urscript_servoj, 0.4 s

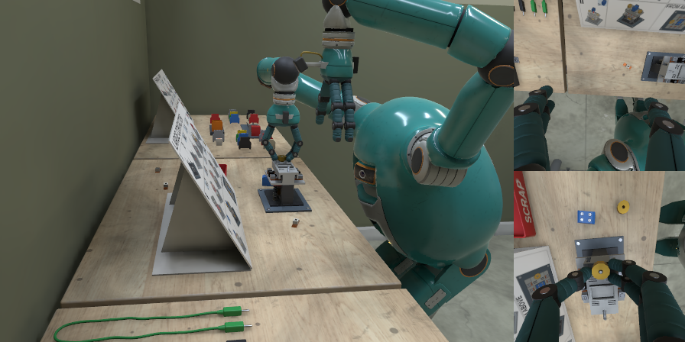R joints 137 46 -72 106 114 -95 -85, 403 1 120, 0 -1 -100, -100 4 0, 22, tips 0 -19 145, 12 21 146, -12 20 146. L joints 35 140 22 96 -38 104 -59, 374 315 275, 0 0 -100, 0 -100 0, 126, tips 0 75 145, 12 -74 147, -12 -74 147. Torso joints 346. Base. Camera 639 1083 443, -15 -94 -32, -99 14 3
servoj([2.3972, 0.8092, -1.2634, 1.8517, 1.9916, -1.6648, -1.4898]) # right
rq_move(210) # right
set_thumb([0.000, -0.019, 0.145]) # right
set_index([0.012, 0.021, 0.146]) # right
set_middle([-0.012, 0.020, 0.146]) # right
servoj([0.6166, 2.4437, 0.3873, 1.6811, -0.6591, 1.8125, -1.0273]) # left
rq_move(0) # left
set_thumb([0.000, 0.075, 0.145]) # left
set_index([0.012, -0.074, 0.147]) # left
set_middle([-0.012, -0.074, 0.147]) # left
set_torso([0.346])
set_base([0.000, 0.000, 0.0000])

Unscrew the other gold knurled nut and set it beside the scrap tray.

servoj([2.4996, 0.8415, -1.3968, 1.8650, 2.0566, -1.5652, -0.5812]) # right
rq_move(213) # right
set_index([0.012, 0.020, 0.146]) # right
set_middle([-0.012, 0.019, 0.146]) # right
servoj([0.6161, 2.4421, 0.3863, 1.6844, -0.6601, 1.8105, -1.0262]) # left
set_base([0.000, 0.000, -0.0003])
